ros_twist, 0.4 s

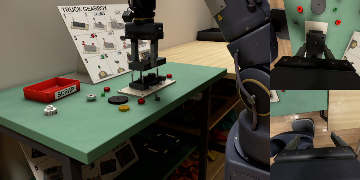R 266 -276 217, 0 0 -100, 0 -100 0, 110. L 469 45 89, 0 0 -100, 100 3 0, 57. Camera -22 703 263, 60 -74 -31, -78 -62 -3

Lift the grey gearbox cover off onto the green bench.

right_twist: {linear: {x: 0.000, y: 0.000, z: 0.000}, angular: {x: 0.00, y: 0.00, z: 0.00}}
right_gripper: {position: 0.110}
left_twist: {linear: {x: 0.002, y: -0.001, z: 0.076}, angular: {x: 0.00, y: 0.00, z: 0.00}}
left_gripper: {position: 0.046}
